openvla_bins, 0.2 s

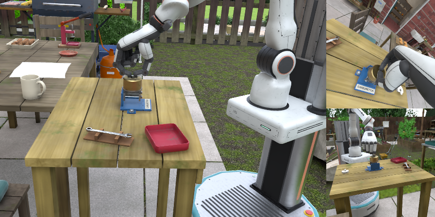R -108 -110 1152, -5 91 41, -100 -8 5, 0, tips 24 53 154, 26 78 157, 9 62 98, -14 58 88, -31 57 79. Base. Camera 477, 6 -91 -40

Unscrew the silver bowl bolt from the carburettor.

128 128 128 129 100 116 0 128 128 128 128 128 128 128 128 128 128 128 127 128 128 128 128 128 128
